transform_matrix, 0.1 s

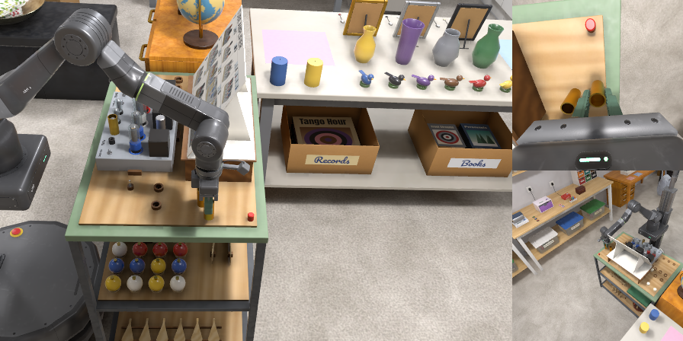R 686 -199 67, 0 0 -100, 2 -100 0, 27. Base. Camera 713 -1134 1068, 7 73 -68, 100 -3 7
matrix: 1.000 0.016 -0.005 0.686 0.016 -1.000 -0.003 -0.199 -0.005 0.003 -1.000 0.067; gripper: 0.027
base: 0.000 0.000 0.000

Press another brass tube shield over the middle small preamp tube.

matrix: 1.000 0.016 -0.005 0.677 0.016 -1.000 -0.003 -0.189 -0.005 0.003 -1.000 0.104; gripper: 0.014
